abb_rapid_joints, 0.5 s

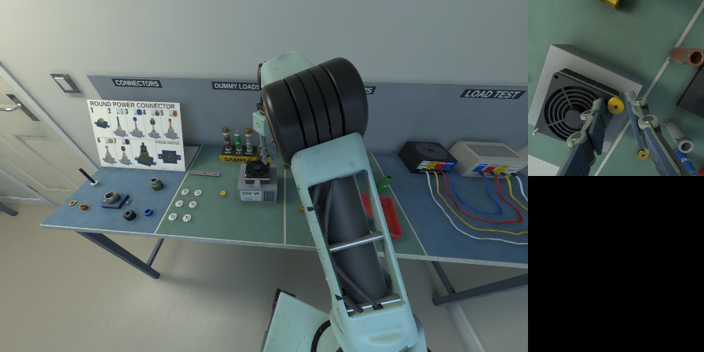R joints -55 38 -29 73 18 74 145, 488 352 150, 0 0 -100, 88 -48 0, 27. Torso joints 302. Camera -6 166 590, 64 27 -72, 38 -92 0
MoveAbsJ [-55.2,37.6,-29.3,72.7,18.1,74.2,145.0], vmax, fine, tool0;
g_MoveTo 26.7;
Set_torso [302.4];

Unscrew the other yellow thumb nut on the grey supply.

MoveAbsJ [-51.0,36.4,-22.2,72.8,13.6,73.4,116.2], vmax, fine, tool0;
g_MoveTo 11.4;
